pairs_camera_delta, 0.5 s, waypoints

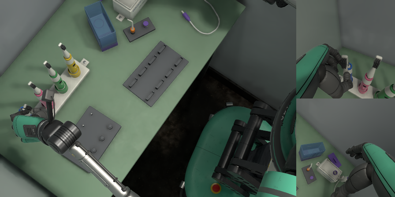R 16 -349 1081, -1 26 97, -91 -41 10, 96, tips 15 -12 123, 21 106 124, 4 106 125, -13 107 122, -28 104 102. L -322 34 1128, -11 -32 94, 98 -18 6, 3, tips 18 -33 107, 18 -57 109, 6 -45 62, -10 -42 56, -22 -41 51. Base. Camera 1309, 2 -26 -97

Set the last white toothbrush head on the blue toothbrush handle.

R: position x=+0 y=+0 z=+0 | L: position x=-35 y=-2 z=-30 rotation rx=-0.1 ry=+3.5 rz=+13.8 grip=-3 thumb thumb_x=+0 thumb_y=-8 thumb_z=-4 index index_x=+2 index_y=+9 index_z=-5 middle middle_x=+0 middle_y=+1 middle_z=+1 ring ring_x=+0 ring_y=+0 ring_z=+0 little little_x=+1 little_y=+1 little_z=+1 | base forward=+0 left=+0 turn_left=+0.0
